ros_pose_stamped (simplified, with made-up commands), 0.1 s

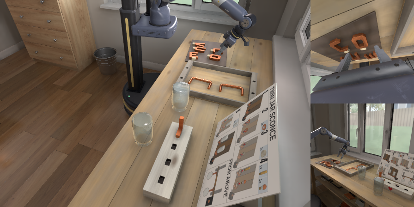R 510 -263 88, -47 19 -86, -18 -98 -12, 74. Base. Camera 411 -1521 695, -19 73 -66, 97 24 -1
pose: {position: {x: 0.5095, y: -0.2634, z: 0.0878}, orientation: {x: -0.962, y: 0.072, z: 0.251, w: 0.081}}
gripper: {position: 0.0739}
base: {forward: 0.0000, left: 0.0000, turn_left: 0.000}

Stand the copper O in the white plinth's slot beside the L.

pose: {position: {x: 0.5073, y: -0.2543, z: 0.0767}, orientation: {x: -0.955, y: 0.078, z: 0.286, w: 0.032}}
